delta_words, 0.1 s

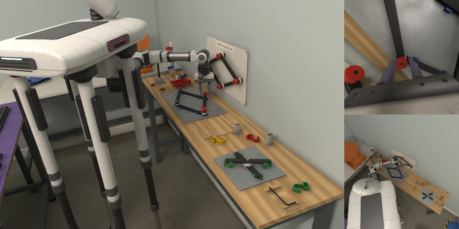R 139 673 1524, 2 100 -1, -100 2 9, 37. Base. Camera 723, -4 47 88, 100 9 0

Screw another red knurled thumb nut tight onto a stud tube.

R right 0 tipaway 0 close 37 B500500500
